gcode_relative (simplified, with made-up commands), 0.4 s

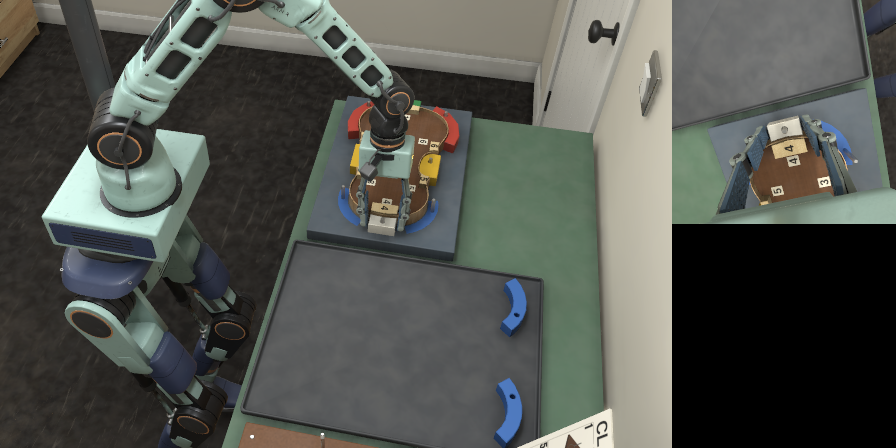R 470 115 71, 2 -13 -99, -100 -1 -2, 61. Base. Camera 578 -859 1150, -14 65 -75, 98 20 0

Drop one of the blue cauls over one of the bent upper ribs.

G91 G1 X30.0 Y-34.2 Z36.9 A0.5 B-0.6 C2.9 S40.8
